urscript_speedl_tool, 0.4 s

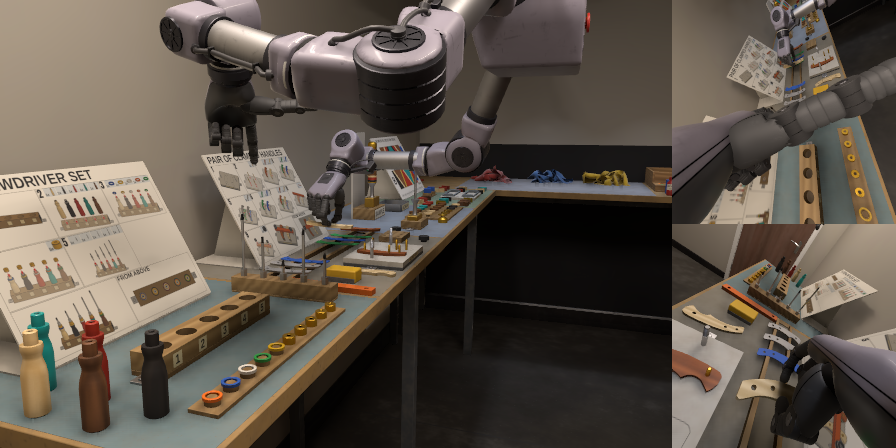R -17 266 1454, 0 100 0, -57 0 -82, 9, tips 15 28 108, 22 61 110, 5 44 66, -12 42 59, -27 38 54. L -142 73 903, 3 99 -17, 14 -17 -97, 76, tips 122 -1 32, 30 -143 97, 5 -40 64, -11 -38 59, -27 -36 55. Base. Camera 1196, 0 18 98, 100 0 0

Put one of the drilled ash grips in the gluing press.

speedl(in_tool([0.187, -0.117, -0.014, 0.01, -0.01, 0.04]), a=5) # right
rq_move(255) # right
set_thumb([-0.001, 0.006, -0.001]) # right
set_index([-0.003, -0.003, 0.000]) # right
set_middle([0.000, 0.000, -0.006]) # right
set_ring([0.000, 0.001, -0.005]) # right
set_little([0.000, 0.003, -0.006]) # right
speedl(in_tool([0.000, 0.000, 0.000, 0.00, 0.00, 0.00]), a=5) # left
rq_move(53) # left
set_thumb([0.000, 0.000, 0.000]) # left
set_index([0.000, 0.000, 0.000]) # left
set_middle([0.000, 0.000, 0.000]) # left
set_ring([0.000, 0.000, 0.000]) # left
set_little([0.000, 0.000, 0.000]) # left
set_base([0.000, 0.000, 0.000])
